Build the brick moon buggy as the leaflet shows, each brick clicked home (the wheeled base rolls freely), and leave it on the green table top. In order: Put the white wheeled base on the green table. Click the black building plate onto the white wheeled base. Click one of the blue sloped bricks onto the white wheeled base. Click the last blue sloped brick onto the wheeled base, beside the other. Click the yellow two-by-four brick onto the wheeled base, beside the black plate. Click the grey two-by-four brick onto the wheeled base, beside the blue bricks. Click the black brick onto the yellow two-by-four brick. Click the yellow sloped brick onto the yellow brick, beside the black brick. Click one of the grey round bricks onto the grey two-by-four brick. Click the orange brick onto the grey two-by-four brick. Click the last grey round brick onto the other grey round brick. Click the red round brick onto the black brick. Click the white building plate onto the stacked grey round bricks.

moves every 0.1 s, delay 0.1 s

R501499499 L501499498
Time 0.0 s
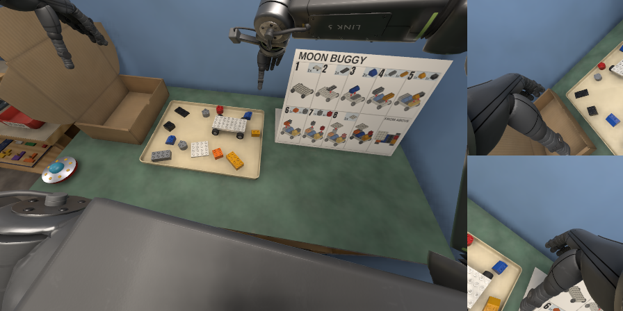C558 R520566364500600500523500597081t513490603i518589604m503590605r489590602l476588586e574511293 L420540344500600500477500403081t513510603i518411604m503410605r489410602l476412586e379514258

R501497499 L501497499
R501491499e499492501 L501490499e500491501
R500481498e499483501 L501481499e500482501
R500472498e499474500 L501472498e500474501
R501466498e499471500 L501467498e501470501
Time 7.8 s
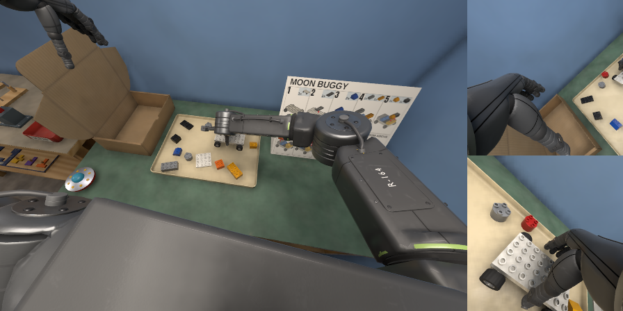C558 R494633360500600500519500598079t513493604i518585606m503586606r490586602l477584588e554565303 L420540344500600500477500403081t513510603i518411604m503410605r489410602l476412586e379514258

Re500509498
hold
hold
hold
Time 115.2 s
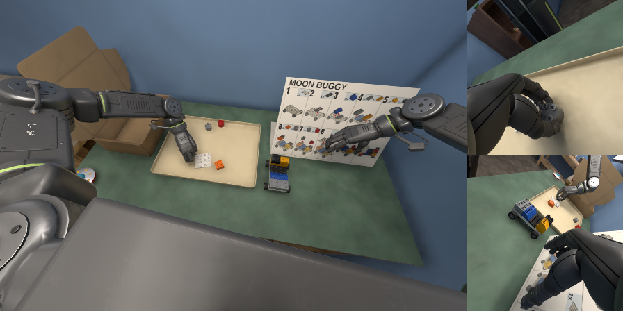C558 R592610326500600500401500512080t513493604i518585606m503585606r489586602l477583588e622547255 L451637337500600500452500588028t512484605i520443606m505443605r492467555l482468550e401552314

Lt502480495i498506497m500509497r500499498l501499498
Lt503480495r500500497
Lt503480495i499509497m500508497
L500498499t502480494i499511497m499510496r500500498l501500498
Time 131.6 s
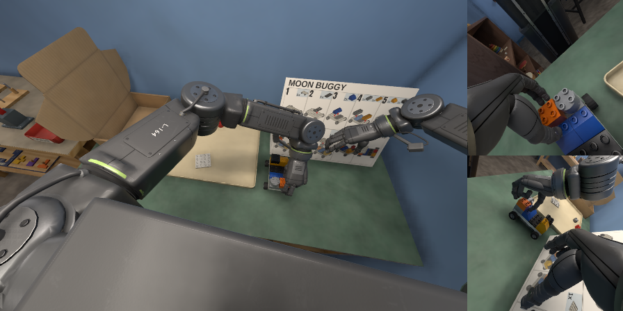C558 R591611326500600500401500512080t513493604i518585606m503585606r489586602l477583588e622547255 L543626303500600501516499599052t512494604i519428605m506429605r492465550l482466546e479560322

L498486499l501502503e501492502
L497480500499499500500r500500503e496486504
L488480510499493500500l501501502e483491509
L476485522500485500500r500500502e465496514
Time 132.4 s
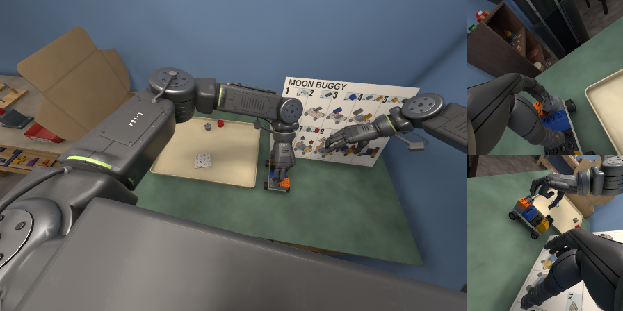C558 R591611326500600500401500512080t513493604i518585606m503585606r489586602l477583588e622547255 L528619318500600500484500599058t512496604i520425605m506426605r492466555l482467550e457556329

L437505561500462500500
L438506561500462500500
L437507561500462500500
L437508562500462500500e446502489
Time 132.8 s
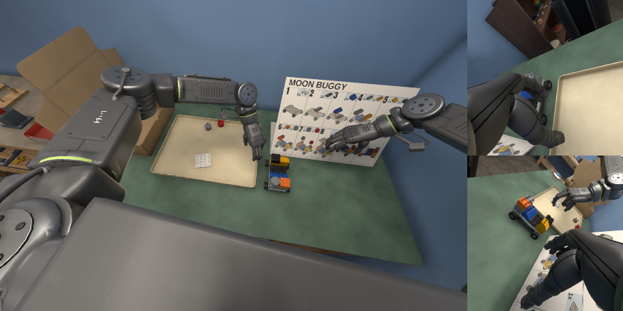C558 R591610326500600500401500512080t513493604i518585606m503585606r489586602l477583588e622547255 L509621338500600500445500584058t512496604i520425605m506426605r492466555l482467550e435556328

L437509562501462500500e453501488
L437510561501462500500e459502487
L437511561501462500500e467504488
L438512560501462500500e474506489
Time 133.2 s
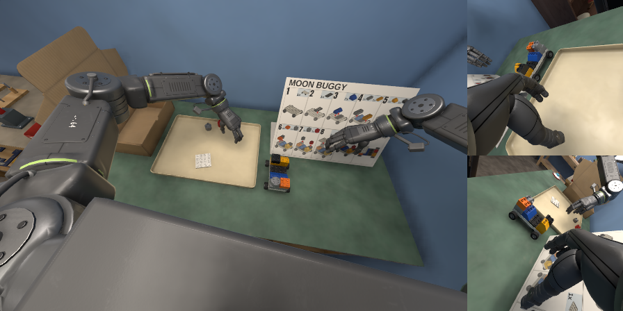C558 R592610326500600500401500512080t513493604i518585606m503585606r489586602l477583588e622547255 L490624357500600500416500554058t512496604i520425605m506426605r492466555l482467550e421556324

L443512555501465501500
L450513548501470501500
L461512538501476500500
L471511529501482500500
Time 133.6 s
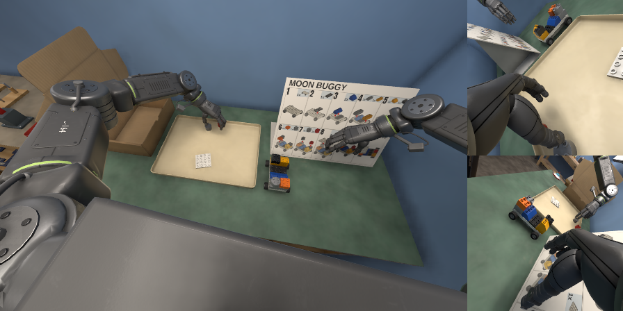C558 R592611326500600500401500512080t513493604i518585606m503585606r489586602l477583588e622547255 L473628374500600500402500521058t512496604i520425605m506426605r492466555l482467550e416559322

L482509518501488500500
L490507510
L495505504
L498502501500499500500
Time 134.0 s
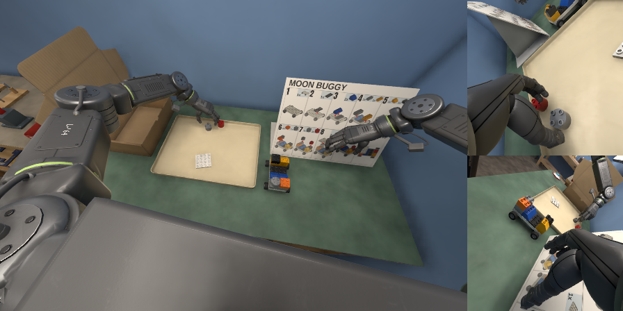C558 R592611326500600500401500512080t513493604i518585606m503585606r489586602l477583588e622547255 L468631379500600500401500511058t512496604i520425605m506426605r492466555l482467550e416561321

hold
hold
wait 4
L501499498
hold
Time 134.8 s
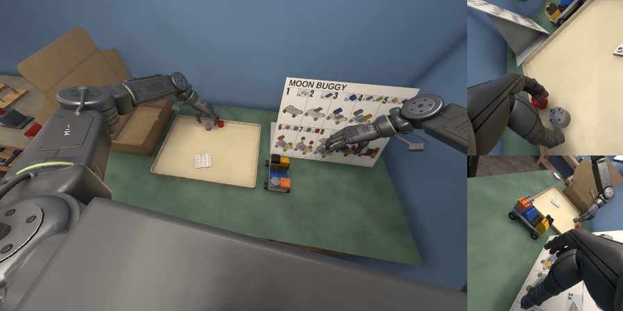C558 R592611326500600500401500512080t513493604i518585606m503585606r489586602l477583588e622547255 L468631379500600500401500511058t512496604i520425605m506426605r492466555l482467550e416562321

hold
hold
L499504499t500495500i500504500m500503500
L498509499t500493500i500506500m500505500
L498514499i500506500m500505500
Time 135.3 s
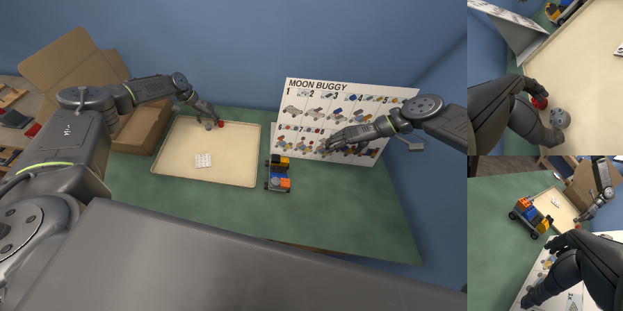C558 R592611326500600500401500512080t513493604i518585606m503585606r489586602l477583588e622547255 L469632379500600500401500511054t512494604i520427605m506427605r492466555l482467550e417562321

L499515499t500494500i500506500m500505500
L500512499t500495500i500505500m500505500
L500508499i500505500m500505500
L500505498t500496500i500505500m500505500
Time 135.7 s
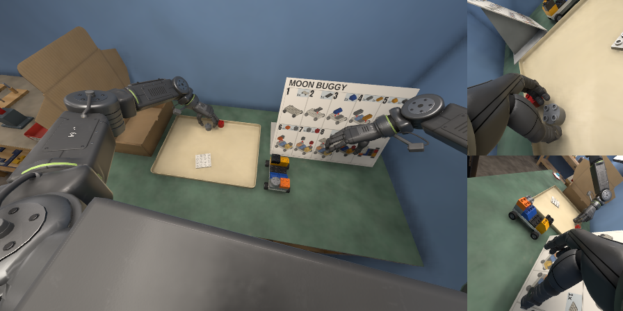C558 R592611326500600500401500512080t513493604i518585606m503585606r489586602l477583588e622547255 L468636379500600500401500511041t512487604i520435605m506433605r492466555l482467550e418565321

Lt500496500i500504500m500505500
Li500504500m500504500
Lt500497500i500504500m500504500
Lt500497500i500504500m500504500
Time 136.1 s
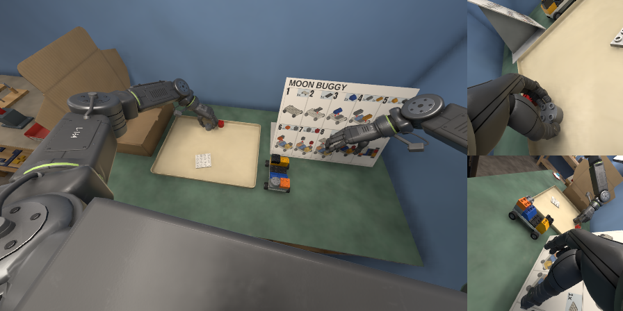C558 R592611326500600500401500512080t513493604i518585606m503585606r489586602l477583588e622547255 L468637379500600500401500511031t513483604i520440605m506439605r492466555l482467550e418565321

Lt500497500i500504500m500504500
Lt500501500i500499500m500504500
Lt500496500i500501500m500501500
Lt501485497i499506499m499505498r500500498l500500498
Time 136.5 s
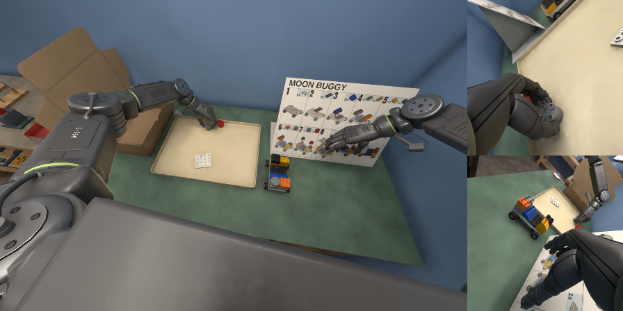C558 R592611326500600500401500512080t513493604i518585606m503585606r489586602l477583588e622547255 L468637379500600500401500511029t512483604i520441605m506443605r492466555l482467550e418565321

Lt502475493i499511497m499509496
Lt502482495i499509498m500508497r500500497
Lt502481495i499511497m500510497l501500498
L500498499r500500498
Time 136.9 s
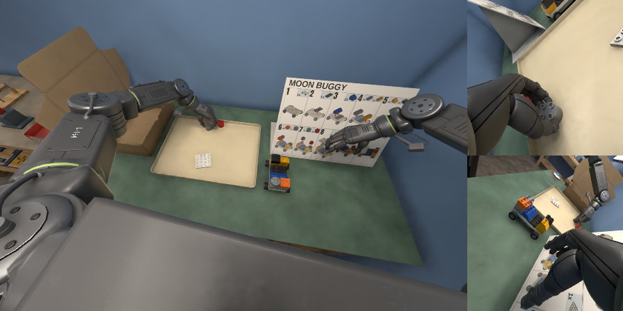C558 R592611326500600500401500512080t513493604i518585606m503585606r489586602l477583588e622547255 L468637379500600500401500511025t513480604i520442605m505443605r492466552l482467548e418565321

L502493496500499500500t501480494r500500498l501500498
L507488491500498500500i499511497m500510496r500500498l500500498e492488499
L515482482500497500500t502479494m500511496r499500498
L525479471500495500500i498512497r499500498l500500498
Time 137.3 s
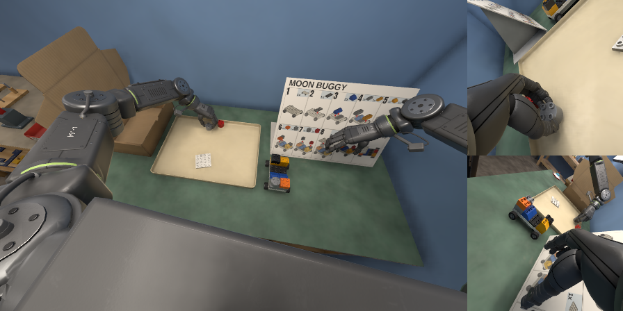C558 R592611326500600500401500512080t513493604i518585606m503585606r489586602l477583588e622547255 L470634377500600500400500509025t512480604i521443605m506443605r492466550l483467545e416562321

L535477459500493500500t502477492m499512495r500499498
L543476450500491500500t503474491i498513496m499513495l500499499
L549477444500491499500r500499499l500499499e490471498
L552478441499490499500i498514496e500467503
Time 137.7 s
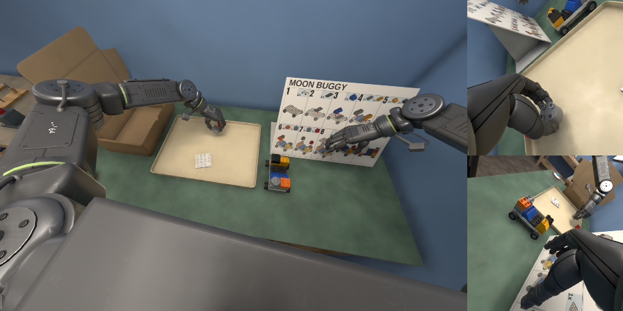C558 R592610326500600500401500512080t513493604i518585606m503585606r489586602l477583588e622547255 L483627364499600501400499500024t512480604i520443605m505443605r492465548l482466544e410554319

L552480439499490499500r499499499l500499499
L552482439499490499500
L552484438499490499500e525472512
L553485438499490499500e530484513
